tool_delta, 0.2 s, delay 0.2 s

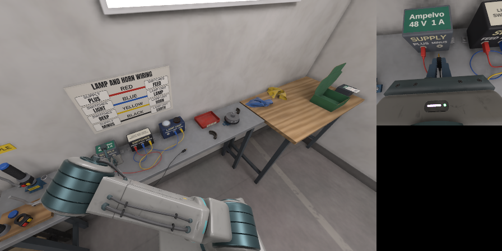R -428 723 443, -32 74 59, 87 -1 49, 11. Camera 780, 0 70 71, 100 0 0

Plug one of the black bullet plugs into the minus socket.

R501501514499500500489
